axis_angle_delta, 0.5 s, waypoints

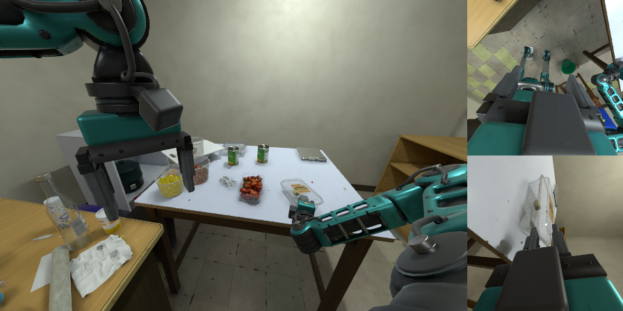R 352 -538 71, 53 -82 -24, 13 -20 97, 29. L 341 -63 332, 0 0 -100, 0 -100 0, 94. Camera 116 -53 481, 75 -52 -41, -57 -82 0

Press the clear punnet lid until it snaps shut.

right position: 0.1 -0.3 -0.9; rotation: 0.83 0.56 0.00 2.6; gripper: 3.5
